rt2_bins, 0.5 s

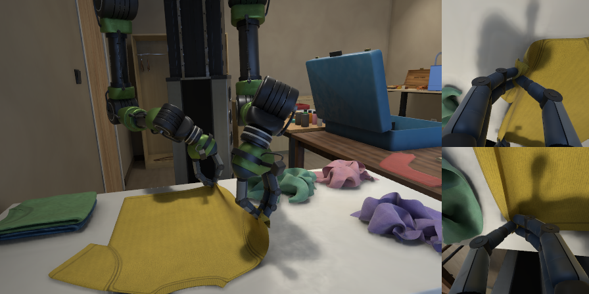R 221 111 836, -8 20 -98, 33 -92 -22, 0, tips 0 -7 145, 12 5 146, -12 5 147. L 487 275 874, -5 12 -99, 60 -79 -13, 0, tips 0 8 145, 12 -4 146, -12 -5 146. Base. Camera 1033 303 1149, -95 -19 -24, -18 98 -4

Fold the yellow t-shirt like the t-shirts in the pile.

0 132 119 133 156 142 123 255 128 128 128 128 128 128 128 128 128 141 96 145 148 135 112 255 128 128 128 128 128 128 128 128 128 128 128 128
